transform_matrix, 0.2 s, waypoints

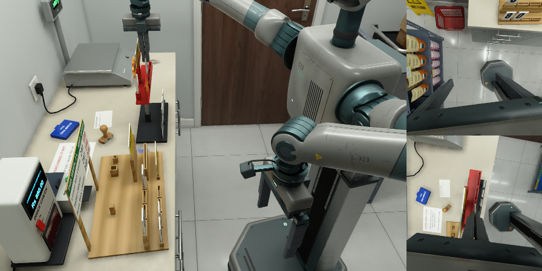R 557 -450 329, -1 -3 -100, -98 21 0, 3. L 385 352 285, 0 0 -100, 0 -100 0, 128. Base. Camera 674 746 937, -21 -73 -64, -96 27 1
right matrix: -0.209 -0.978 -0.005 0.557 -0.977 0.209 -0.032 -0.450 0.032 -0.001 -0.999 0.329; gripper: 0.003
left matrix: 1.000 0.001 -0.001 0.385 0.001 -1.000 -0.001 0.352 -0.001 0.001 -1.000 0.285; gripper: 0.128
base: 0.000 0.000 0.000

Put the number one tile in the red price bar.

right matrix: -0.210 -0.978 -0.003 0.557 -0.977 0.210 -0.031 -0.451 0.031 -0.003 -1.000 0.317; gripper: 0.000
left matrix: 1.000 0.001 0.000 0.385 0.001 -1.000 -0.001 0.353 0.000 0.001 -1.000 0.285
